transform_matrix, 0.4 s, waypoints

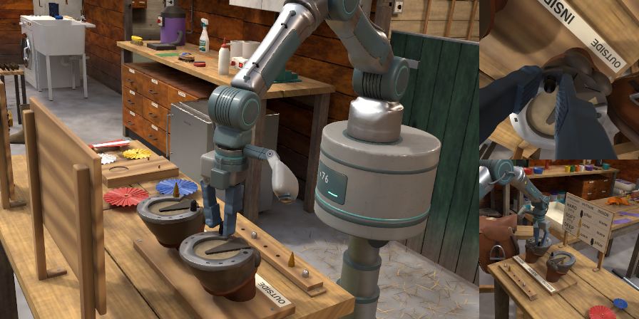R 619 311 137, 1 -1 -100, -53 85 -1, 22. Base. Camera 1004 1180 622, -40 -85 -34, -91 40 5
matrix: -0.845 -0.534 0.006 0.619 -0.534 0.845 -0.006 0.311 -0.001 -0.008 -1.000 0.137; gripper: 0.022
base: 0.000 0.000 0.000

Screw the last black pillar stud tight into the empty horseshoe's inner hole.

matrix: -0.018 -1.000 0.001 0.615 -1.000 0.018 -0.007 0.302 0.007 -0.001 -1.000 0.137
base: 0.001 0.001 0.000
